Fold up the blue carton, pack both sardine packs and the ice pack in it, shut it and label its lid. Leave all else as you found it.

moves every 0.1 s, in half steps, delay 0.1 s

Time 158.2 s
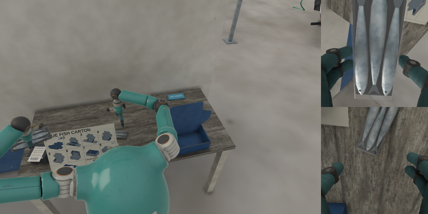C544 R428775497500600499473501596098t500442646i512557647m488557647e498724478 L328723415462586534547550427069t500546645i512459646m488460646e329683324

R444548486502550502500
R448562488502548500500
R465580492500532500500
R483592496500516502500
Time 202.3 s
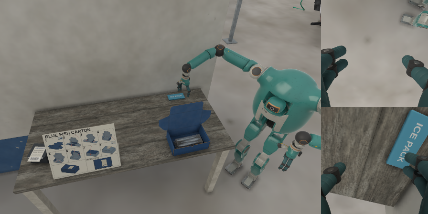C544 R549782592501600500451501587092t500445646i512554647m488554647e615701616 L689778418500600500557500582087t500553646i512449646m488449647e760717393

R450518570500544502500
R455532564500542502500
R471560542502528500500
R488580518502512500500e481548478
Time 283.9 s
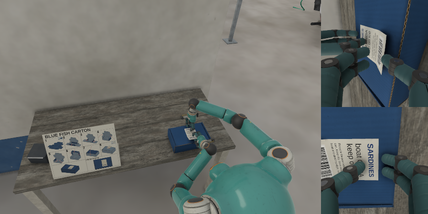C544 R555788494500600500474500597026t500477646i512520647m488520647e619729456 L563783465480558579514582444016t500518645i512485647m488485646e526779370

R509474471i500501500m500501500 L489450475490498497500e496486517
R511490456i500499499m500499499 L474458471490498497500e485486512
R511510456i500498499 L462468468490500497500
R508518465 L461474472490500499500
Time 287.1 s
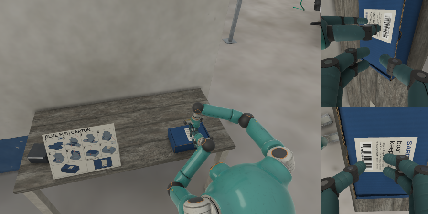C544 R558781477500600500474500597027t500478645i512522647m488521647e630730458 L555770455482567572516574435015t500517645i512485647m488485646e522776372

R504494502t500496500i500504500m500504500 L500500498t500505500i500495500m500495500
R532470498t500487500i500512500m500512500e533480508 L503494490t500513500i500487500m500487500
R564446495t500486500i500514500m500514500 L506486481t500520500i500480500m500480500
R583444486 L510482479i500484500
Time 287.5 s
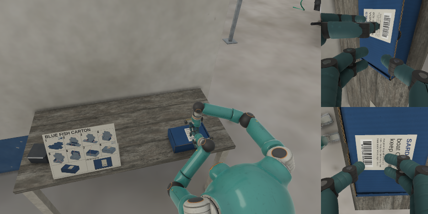C544 R563777477500600500474500597040t500471646i512528647m488527647e637727459 L555770454482567572516574435029t500524645i512478647m488478647e522777372

R590460475 L510482479m500490500
R592476463 L507484477
R592486457 L505484477
R593490455 L505484477
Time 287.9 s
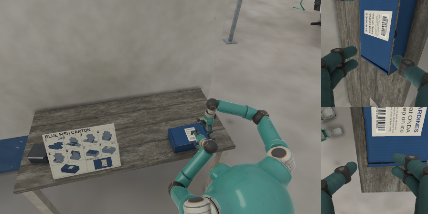C544 R583769470500600501474499597055t500464646i512536647m488535647e657724458 L557766449482567572516575435055t500537645i512465647m488465647e523777372

R588492457 L508484479
R553496472 L505490487
R517500490
hold
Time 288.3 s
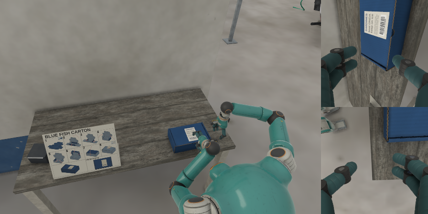C544 R598767463500600500474500597055t500463645i512536647m488535647e670722455 L558763445482567572515575435055t500537645i512465647m488465647e524776373

hold
hold
hold
L502500500
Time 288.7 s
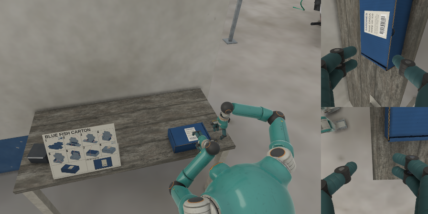C544 R597767463500600500474500597055t500463645i512536647m488535647e670722455 L558763446482567572516574435055t500537645i512465647m488465647e524776373

hold
hold
hold
hold
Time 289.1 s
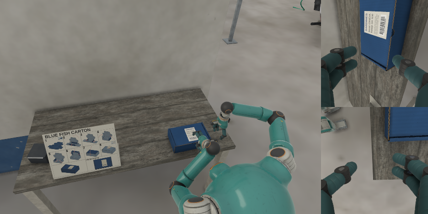C544 R597767463500600500474500597055t500463646i512536647m488535647e670722455 L558763446482567572516574435055t500537645i512465647m488465647e524776373

hold
hold
hold
hold
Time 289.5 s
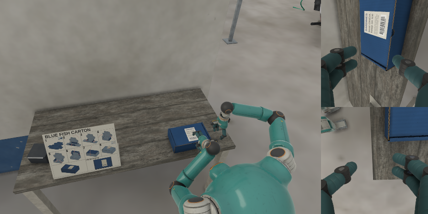C544 R597767463500600500474500597055t500463646i512536647m488535647e670722455 L558763446482567572516574435055t500537645i512465647m488465647e524776373

done
